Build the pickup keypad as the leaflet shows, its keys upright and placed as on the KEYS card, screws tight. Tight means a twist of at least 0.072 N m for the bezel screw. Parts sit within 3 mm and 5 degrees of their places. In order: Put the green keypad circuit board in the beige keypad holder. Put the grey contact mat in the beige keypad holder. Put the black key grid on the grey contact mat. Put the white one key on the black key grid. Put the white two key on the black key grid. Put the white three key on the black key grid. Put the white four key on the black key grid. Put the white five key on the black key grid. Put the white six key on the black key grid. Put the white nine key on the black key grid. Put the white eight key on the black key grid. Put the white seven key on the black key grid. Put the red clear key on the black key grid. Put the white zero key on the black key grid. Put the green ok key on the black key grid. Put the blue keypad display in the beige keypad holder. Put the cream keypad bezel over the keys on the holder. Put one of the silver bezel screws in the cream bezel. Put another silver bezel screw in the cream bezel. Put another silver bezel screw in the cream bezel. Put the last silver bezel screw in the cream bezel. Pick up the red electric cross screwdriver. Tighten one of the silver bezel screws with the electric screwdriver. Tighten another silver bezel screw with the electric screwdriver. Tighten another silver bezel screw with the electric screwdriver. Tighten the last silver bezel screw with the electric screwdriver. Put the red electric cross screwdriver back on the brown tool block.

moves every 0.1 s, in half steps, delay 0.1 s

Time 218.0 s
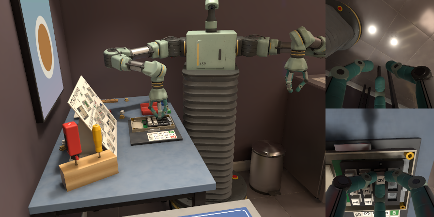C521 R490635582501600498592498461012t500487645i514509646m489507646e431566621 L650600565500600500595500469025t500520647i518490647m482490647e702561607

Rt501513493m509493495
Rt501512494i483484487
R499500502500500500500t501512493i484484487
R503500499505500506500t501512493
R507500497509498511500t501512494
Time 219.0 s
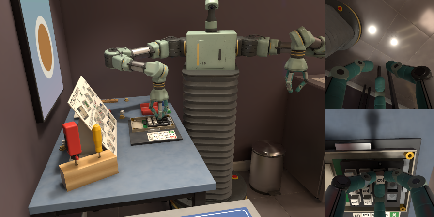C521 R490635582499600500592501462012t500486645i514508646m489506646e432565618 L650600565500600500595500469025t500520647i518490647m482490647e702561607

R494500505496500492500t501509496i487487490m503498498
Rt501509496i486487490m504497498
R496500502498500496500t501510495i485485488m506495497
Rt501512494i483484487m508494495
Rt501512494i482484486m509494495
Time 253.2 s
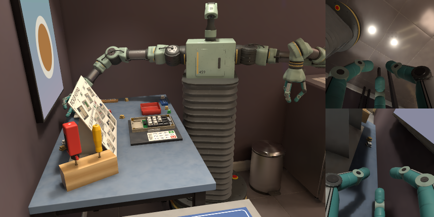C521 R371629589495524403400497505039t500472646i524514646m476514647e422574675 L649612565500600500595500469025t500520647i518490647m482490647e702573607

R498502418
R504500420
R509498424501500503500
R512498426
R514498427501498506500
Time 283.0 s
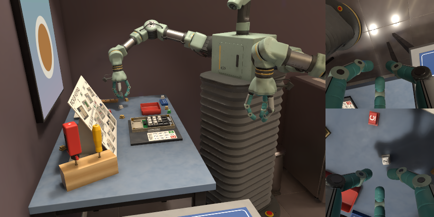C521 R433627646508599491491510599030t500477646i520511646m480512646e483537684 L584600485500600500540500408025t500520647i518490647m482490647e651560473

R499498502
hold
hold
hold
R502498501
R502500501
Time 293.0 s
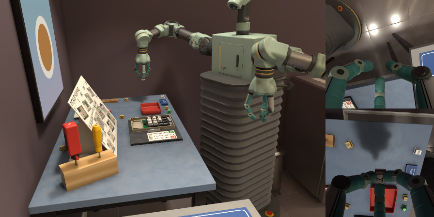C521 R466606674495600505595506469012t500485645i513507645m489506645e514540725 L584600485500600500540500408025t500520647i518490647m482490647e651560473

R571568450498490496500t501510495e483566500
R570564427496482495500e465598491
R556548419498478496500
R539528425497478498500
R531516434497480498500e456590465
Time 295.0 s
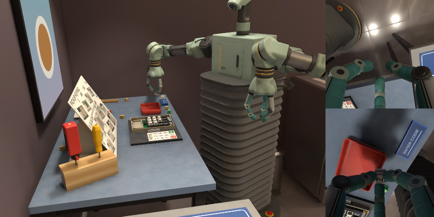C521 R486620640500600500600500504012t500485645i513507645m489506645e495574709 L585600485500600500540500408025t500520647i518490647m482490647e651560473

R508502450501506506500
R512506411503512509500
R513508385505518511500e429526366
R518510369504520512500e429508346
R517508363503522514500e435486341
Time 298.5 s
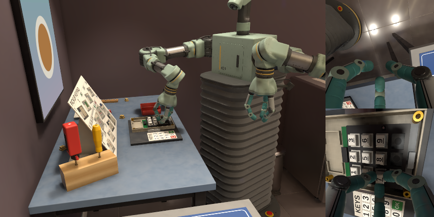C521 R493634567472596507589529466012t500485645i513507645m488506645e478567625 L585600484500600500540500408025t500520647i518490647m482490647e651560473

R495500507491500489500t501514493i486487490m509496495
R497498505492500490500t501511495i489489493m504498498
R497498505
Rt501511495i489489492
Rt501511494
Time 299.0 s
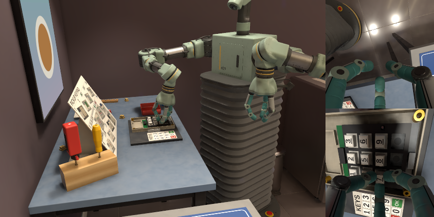C521 R493635567478597502591522464012t500486645i513507645m488506645e477569629 L585600484500600500540500408025t500520647i518490647m482490647e651560473

R501498503
hold
hold
Rt500505497i494494496m502499499
Rt500500501i500500501m501500500
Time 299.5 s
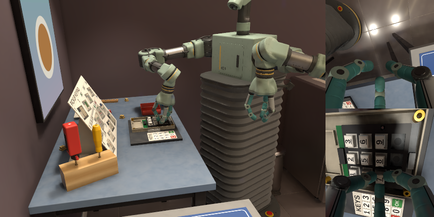C521 R493635567478598502591521464012t500486645i513507645m488506645e476569630 L585600484500600500540500408025t500520647i518490647m482490647e651560473

Rt500499500i501501500m499501500
Rt500498500i502501500m498501500
hold
hold
hold
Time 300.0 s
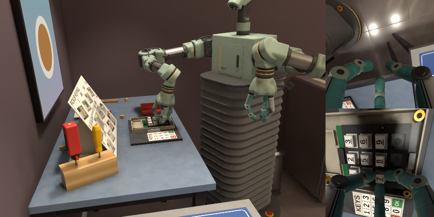C521 R493635567478598502591521464017t500483646i515509646m487507645e476569630 L585600484500600500540500408025t500520647i518490647m482490647e651560473

hold
Rt500499500m498501500
Rt500498501i501501501m497502501
R503494502
R503492502t500498501
R501482503
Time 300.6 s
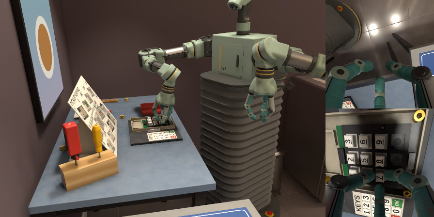C521 R493635567478598502591521464021t500482646i516509646m484509646e476569630 L585600484500600500540500408025t500520647i518490647m482490647e651560473

R499470504i501500500
R488462511500494500500
R471460524502482497500
R449470542505466493500m499501500
R425482563506450492500
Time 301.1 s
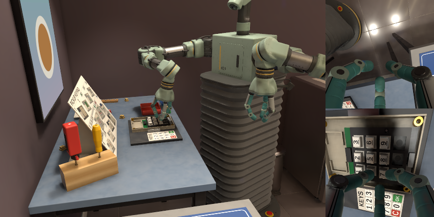C521 R491629568478598502592521467022t500481647i517510647m484509646e476565632 L585600484500600500540500408025t500520647i518490647m482490647e651560473

R407492575508438491500
R400496582507432490500
R397498582507430490500
R399498583506430492500
R397498582505430493500
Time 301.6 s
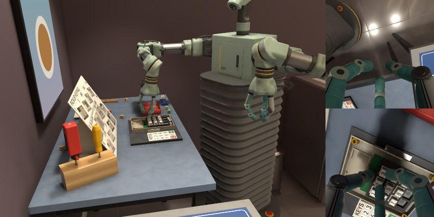C521 R474628583485599499598515509023t500481647i517510647m483510646e473561653 L584600485500600500540500408025t500520647i518490647m482490647e651560473

R399500583503430492500
R397498582502428494500
R398500585500428493500
R397498582499428494500
R397498582499430494500
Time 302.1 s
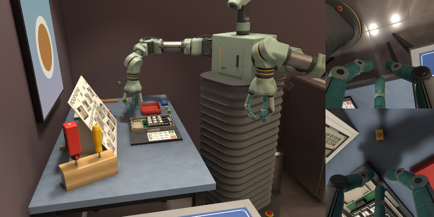C521 R453628600492600495582509556023t500481647i517510647m483510646e475558670 L585600484500600500540500408025t500520647i518490647m482490647e651560473

R397498582498428496500
R399498583498428496500
R399500583495428497500
R400500582494430498500
R411498572494436498500
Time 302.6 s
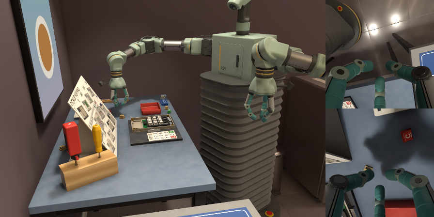C521 R431628617500600491545507589023t500481647i517510647m483510646e477557675 L585600485500600500540500408025t500520647i518490647m482490647e651560473

R428498559496446499500
R452498542497462501500
R474498523
R492496509499490502500
hold
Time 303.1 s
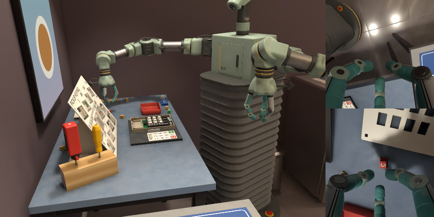C521 R417628628505599489512511599023t500481647i517510647m483510646e475559670 L584600485500600500540500408025t500520647i518490647m482490647e651560473

hold
hold
hold
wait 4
R503512499500504500500t500496500i503502500m497502500
R503530499500508500500
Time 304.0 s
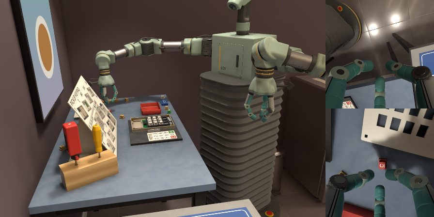C521 R417629629505599489511511599025t500480647i518510646m482510646e475559669 L585600485500600500540500408025t500520647i518490647m482490647e651560473

R503550499500510500500
R503560499500508500500
R503556499
R503544499
R504524501
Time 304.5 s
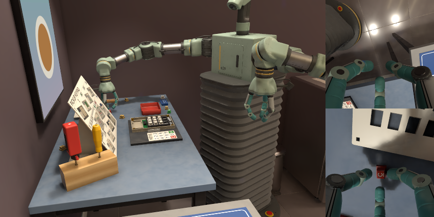C521 R417639628505599489515510598031t500477647i520511647m480512646e475564668 L584600485500600500540500408025t500520647i518490647m482490647e651560473

hold
R503500502
hold
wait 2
Rt500505500i496498500m507496500
Rm509495500
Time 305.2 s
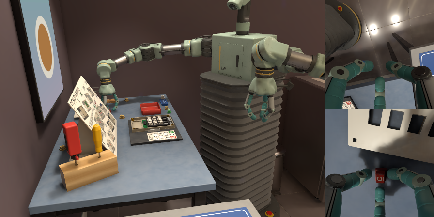C521 R417641628504599489515511598030t500477647i520511647m480512646e475566667 L585600485500600500540500408025t500520647i518490647m482490647e651560473

Rt500505500i496498500m504497500
Rt500505500i496498500m504497500
Rt500505500i496498500
Rt500502500i498499500m501500500
Rt500505497i493495496m507496496
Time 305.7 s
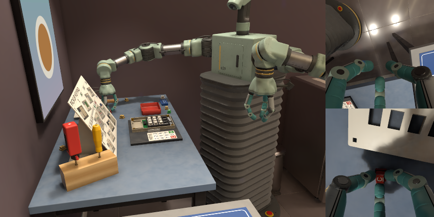C521 R417641628504599489515511598016t500484647i515509647m487507647e475566667 L585600485500600500540500408025t500520647i518490647m482490647e651560473

Rt500510494i486491491m514492491
R502498501t500514492i482489488m517490489
Rt500509496i488492493m510494495
Rm508496496
hold
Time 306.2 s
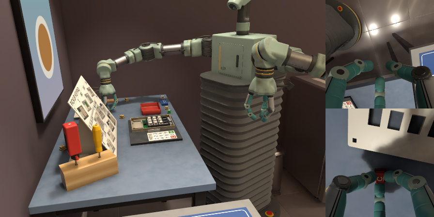C521 R417641628504599489515511598011t500486645i513508645m491505645e475566667 L585600485500600500540500408025t500520647i518490647m482490647e651560473

Ri489492494
hold
R503488502
R503470502
R515456493502508501500i489491493
R535454478503520502500
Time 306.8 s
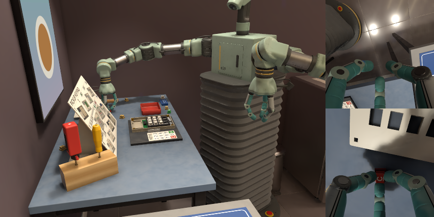C521 R417639628504599489516511598011t500486646i513508646m491505645e475565668 L584600485500600500540500408025t500520647i518490647m482490647e651560473

R563462458506536502500
R586474443506550502500
R601482431507560505500
R609484427507564505500t500510495i487489492m510496495
R610486425505566506500t500512494i486488491m512495494
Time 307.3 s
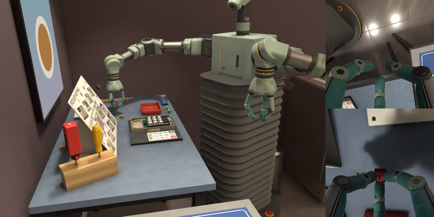C521 R431633618499600492544507590011t500486646i513508646m491505645e476560674 L585599485500600500540500408025t500520647i518490647m482490647e651560473

R610486425505568506500t500513493i484487489m513494492
R611488423503568507500
R611486423503568507500m512494493e489494449
R610488425502566508500e489496439
R610486425502566508500e488496422
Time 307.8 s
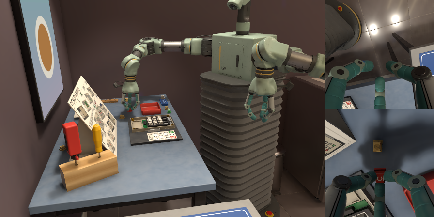C521 R453631602492600498580508560010t500486645i514508646m491505644e476559671 L584600485500600500540500408025t500520647i518490647m482490647e651560473

R610488425500566510500
R610488425498568511500
R609486427498568511500
R609488427496566512500
R609488427496566512500
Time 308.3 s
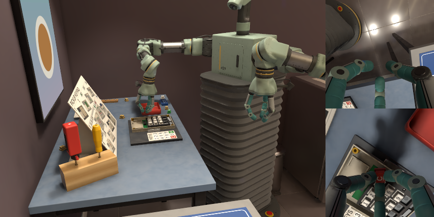C521 R475628585484599504597515517010t500486645i514508646m491505644e474558654 L585600484500600500540500408025t500520647i518490647m482490647e651560473

R610488425495566514500
R604492431495562514500
R591496439494554513500
R568510457496540509500
R540526477497524505500t501513493i483486488m511494493
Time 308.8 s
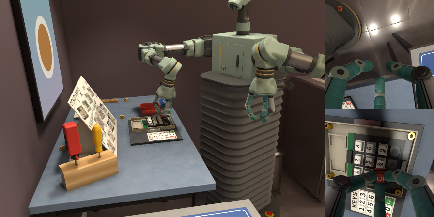C521 R496627570477597509593524474010t500486645i514508646m491505644e476561629 L585600484500600500540500408025t500520647i518490647m482490647e651560473

R518530491t501511494i486488490m508496495
R504522501t501509495i488489492m505498497
Rt501509495m505498498
Rt501509495
Rt501510495
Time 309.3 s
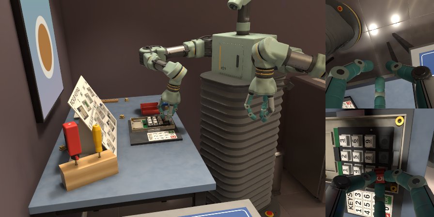C521 R499632568477597510591525467011t500486645i514507646m491506645e478565622 L584600485500600500540500408025t500520647i518490647m482490647e651560473

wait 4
R499498504
hold
hold
hold
R497500501505506493500t501510496m504497498
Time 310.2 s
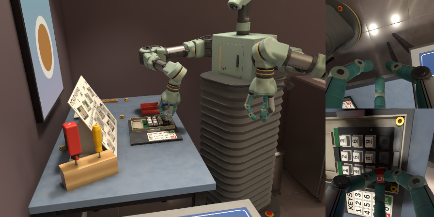C521 R499632568477597510591525467011t500486645i514507646m491506645e478565623 L585600484500600500540500408025t500520647i518490647m482490647e651560473

R497502498511512488500
R497506498512512486500
R500506500
R501508503
R501506503t501510495
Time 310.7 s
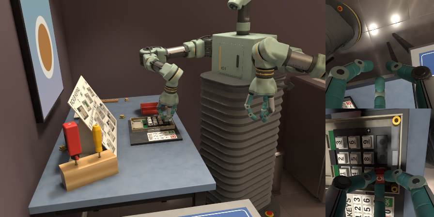C521 R498633568484597517590521463011t500486646i514507646m490505645e479566621 L585600484500600500540500408025t500520647i518490647m482490647e651560473

R501506503
R502504501
R503504499
R504502498497500501500
R504500501496500499500
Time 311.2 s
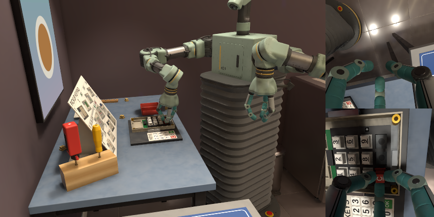C521 R499634567484597517590521463011t500486646i514507646m490505645e479567621 L585600484500600500540500408025t500520647i518490647m482490647e651560473

R504498501493500500500
R504498505491500499500
R502498504491500496500
R501500506490500493500
R498500506490500490500
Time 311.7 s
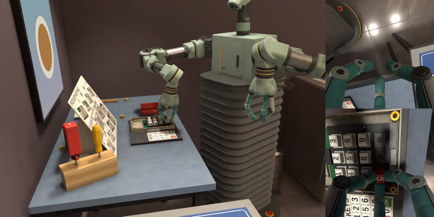C521 R499635567485598512591518462011t500486646i514507646m490505645e478568623 L585600484500600500540500408025t500520647i518490647m482490647e651560473

R495500507491500489500t501510494i487488491m504498498
R495498507492500490500
R497498505
hold
hold
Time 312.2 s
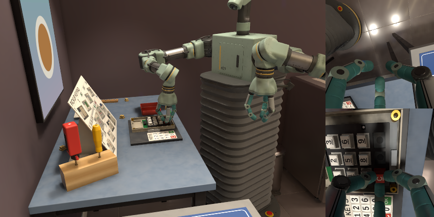C521 R499635568491599507591511461011t500486645i514507645m490505645e477571629 L585600484500600500540500408025t500520647i518490647m482490647e651560473

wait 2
Rt501509496i489490493m503499499
Rt500504498i495496497m501499499
Rt500499500i501500500m499500500
Rt500498500i502501500m498501500
Rt500497500i503501500m497502500
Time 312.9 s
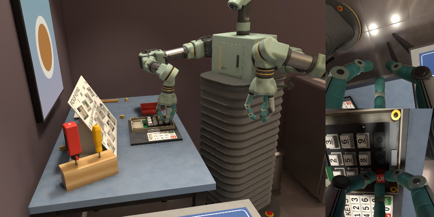C521 R499635568491599507591511461013t500485645i515509646m490506645e477571629 L585600484500600500540500408025t500520647i518490647m482490647e651560473

Rt500496500m497502500
hold
Rt500496501
Rt500496501
R501498503
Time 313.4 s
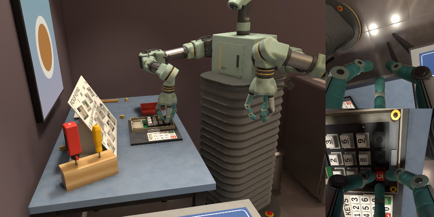C521 R499635568491599507591511461019t500483644i517509646m487508645e477571629 L585600484500600500540500408025t500520647i518490647m482490647e651560473

Rt500496502
R501494503t500496502
R501490503t500495502
R501480503
R501470503
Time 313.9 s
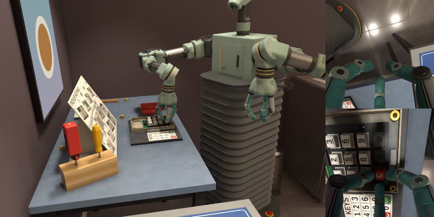C521 R499634568491599507591511461020t500481645i517509646m486508645e477571629 L585600484500600500540500408025t500520647i518490647m482490647e651560473

R501460503t500498501
R501454503t500501500i500501500m496502500
R501464503i501501501m496503501
R501478503t500501500
Rm498502501
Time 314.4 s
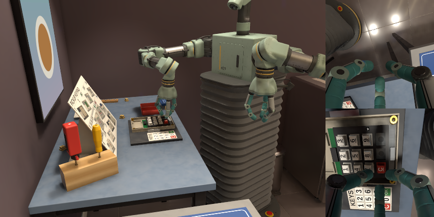C521 R499627568491599507591511461025t500479646i518510646m483510646e476566629 L585600484500600500540500408025t500520647i518490647m482490647e651560473

hold
Rm499500500
hold
R499502504497500498500
R492510504491500489500
R481518506487500484500
R463516508489502485500
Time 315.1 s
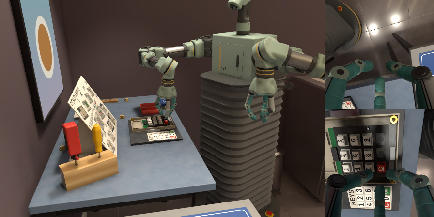C521 R499627568493600505592509461026t500479646i518510647m482510646e476567630 L585600484500600500540500408025t500520647i518490647m482490647e651560473

R457508507
R467502506
R485498504498500499500
hold
hold
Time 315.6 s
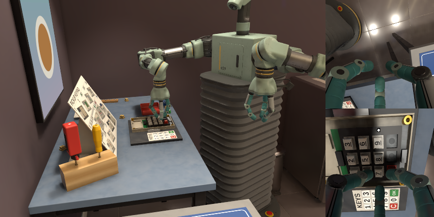C521 R492629568500600500592500460026t500479646i518510647m482510646e475570637 L585600484500600500540500408025t500520647i518490647m482490647e651560473

R501498503
R501498503
R506496499495500489500
R515492493491500477500
R518494491489500470500
R517500492488500472500
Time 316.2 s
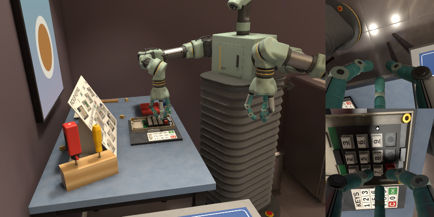C521 R494629567507600497591492460026t500479646i518510647m482510646e475572638 L585600484500600500540500408025t500520647i518490647m482490647e651560473

R512510496491500482500
R507516500
R503516502
R501514503
R503510502
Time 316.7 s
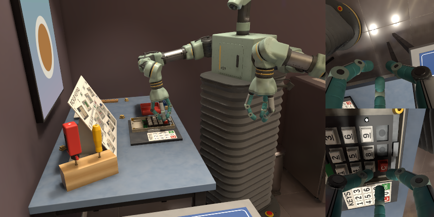C521 R496631566517598492590481461026t500479646i518510647m482510646e476577641 L585600484500600500540500408025t500520647i518490647m482490647e651560473

R506504502
R508500503
hold
R504500505t500499501
hold
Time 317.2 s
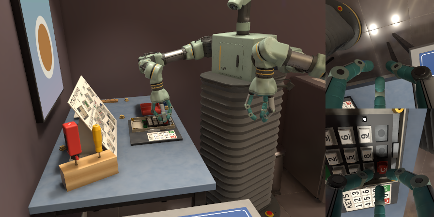C521 R496632566517598492590481461026t500479646i518510647m482510646e476578640 L585600484500600500540500408025t500520647i518490647m482490647e651560473

hold
R499500504
R499502502t500498501
hold
Rt500497501
R501500503
R501502503t500496501
hold
R501504503
Rt500496502
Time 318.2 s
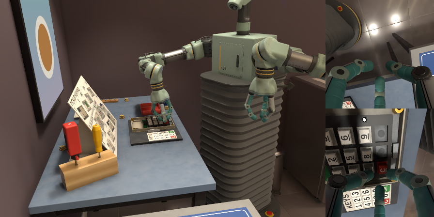C521 R496632566517598492590481461025t500480646i518510647m482510646e476578640 L585600484500600500540500408025t500520647i518490647m482490647e651560473

hold
Rt500495502
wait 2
R499490504500500500500t500494502
R497480505502500504500
R490476508505500513500
R483480510510500521500t500501500
R480488511511500527500t500503499
R483494510510500524500t500504499
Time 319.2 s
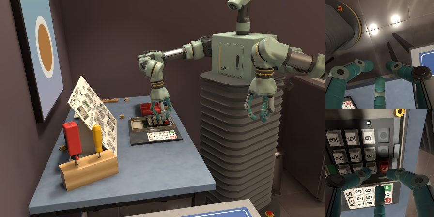C521 R494630567509599496591490461028t500475648i518510647m482510646e475572638 L585600484500600500540500408025t500520647i518490647m482490647e651560473

R487496508506500516500
R494498505503500509500
hold
hold
hold
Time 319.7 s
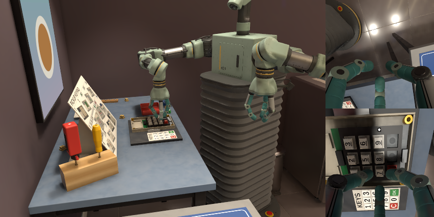C521 R492630568500600500592500460026t500479647i518510647m482510646e475570637 L585600484500600500540500408025t500520647i518490647m482490647e651560473

hold
hold
hold
R503498502
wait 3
R501498527501490498500t500498500i502501500m498501501
R501496554501480498500
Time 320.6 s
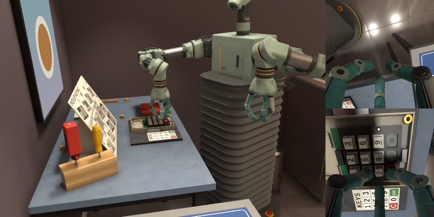C521 R492630569500600500592500461027t500478647i518510647m482510646e475570637 L585600484500600500540500408025t500520647i518490647m482490647e651560473

R501496593503468499500m498501500
R500496619503460499500i501501500
R502498638504452501500
R502496642506450499500
R502496642506448499500
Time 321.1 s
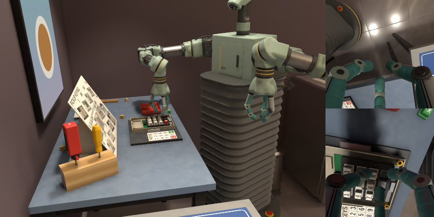C521 R493629589500600502599501485030t500477647i520512647m480511646e474568653 L585600485500600500540500408025t500520647i518490647m482490647e651560473

R503496640504450498500
R504498642504450498500
R503496643505450496500
R503496643507448497500
R502496642505448496500
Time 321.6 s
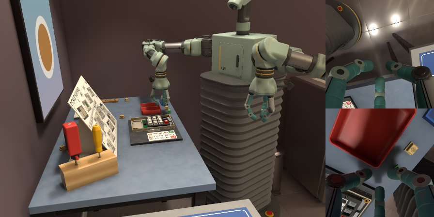C521 R493629618500600505598499522031t500477647i520512647m480511646e478563681 L585600484500600500540500408025t500520647i518490647m482490647e651560473

R503496640505448496500
R504498642505450496500
R504498642505450496500
R504498642505450496500
R503496640505448496500
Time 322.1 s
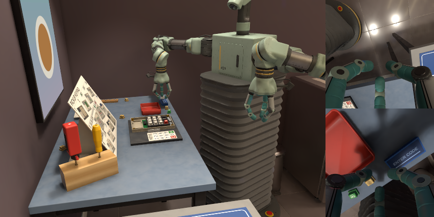C521 R494629648500600507583496555031t500477647i520512647m480511646e495561710 L585600485500600500540500408025t500520647i518490647m482490647e651560473

R503496640505448496500
R503496640505448496500
R503496636506450495500
R504496617505456496500e610502556
R502498592505466496500e582500540
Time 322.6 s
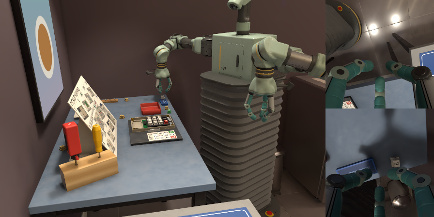C521 R495628676500599510558491581031t500477647i520512647m480511646e522562732 L585599485500600500540500408025t500520647i518490647m482490647e651560473

R503498556
R502498526503490499500
R502498508
hold
hold
